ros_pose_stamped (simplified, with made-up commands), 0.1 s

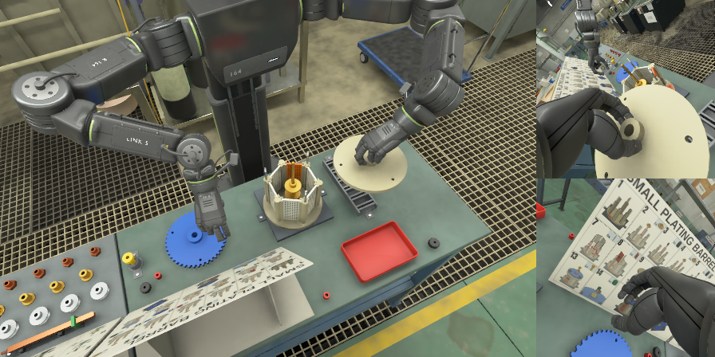R 480 -267 153, 0 0 -100, 98 -22 0, 24, tips 12 21 104, 20 57 105, 6 58 105, -8 34 56, -18 33 50. L 513 115 221, 0 0 -100, 17 98 0, 28, tips 13 -16 104, 20 -56 105, 6 -56 105, -8 -36 47, -18 -35 42. Base. Camera 837 -281 824, -53 21 -82, 44 90 -6
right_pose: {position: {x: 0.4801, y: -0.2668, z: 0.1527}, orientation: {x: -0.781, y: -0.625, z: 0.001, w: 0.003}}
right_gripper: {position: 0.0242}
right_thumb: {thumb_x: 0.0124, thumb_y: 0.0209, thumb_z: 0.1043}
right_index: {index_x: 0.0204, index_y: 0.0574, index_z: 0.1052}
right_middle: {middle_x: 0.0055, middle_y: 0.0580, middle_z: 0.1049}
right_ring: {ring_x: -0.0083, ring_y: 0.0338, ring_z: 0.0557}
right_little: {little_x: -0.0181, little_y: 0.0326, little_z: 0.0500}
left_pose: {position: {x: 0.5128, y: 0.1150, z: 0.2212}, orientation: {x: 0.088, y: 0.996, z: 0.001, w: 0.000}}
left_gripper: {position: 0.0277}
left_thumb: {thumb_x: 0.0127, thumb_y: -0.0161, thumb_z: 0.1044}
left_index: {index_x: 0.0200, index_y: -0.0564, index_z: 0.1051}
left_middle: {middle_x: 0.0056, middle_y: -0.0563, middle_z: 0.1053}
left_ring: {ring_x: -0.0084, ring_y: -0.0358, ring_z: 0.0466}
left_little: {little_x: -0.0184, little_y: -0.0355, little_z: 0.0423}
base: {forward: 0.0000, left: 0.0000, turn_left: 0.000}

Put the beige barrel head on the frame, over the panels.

right_pose: {position: {x: 0.4801, y: -0.2669, z: 0.1530}, orientation: {x: -0.781, y: -0.625, z: 0.000, w: 0.002}}
right_gripper: {position: 0.0240}
right_thumb: {thumb_x: 0.0125, thumb_y: 0.0211, thumb_z: 0.1040}
right_ring: {ring_x: -0.0084, ring_y: 0.0340, ring_z: 0.0555}
right_little: {little_x: -0.0179, little_y: 0.0326, little_z: 0.0501}
left_pose: {position: {x: 0.4824, y: 0.0532, z: 0.2534}, orientation: {x: 0.129, y: 0.992, z: 0.001, w: 0.000}}
left_gripper: {position: 0.0127}
left_thumb: {thumb_x: 0.0140, thumb_y: -0.0339, thumb_z: 0.1005}
left_index: {index_x: 0.0193, index_y: -0.0491, index_z: 0.1031}
left_middle: {middle_x: 0.0050, middle_y: -0.0472, middle_z: 0.1016}
left_ring: {ring_x: -0.0086, ring_y: -0.0353, ring_z: 0.0471}
left_little: {little_x: -0.0182, little_y: -0.0355, little_z: 0.0423}
base: {forward: 0.0001, left: 0.0002, turn_left: 0.000}
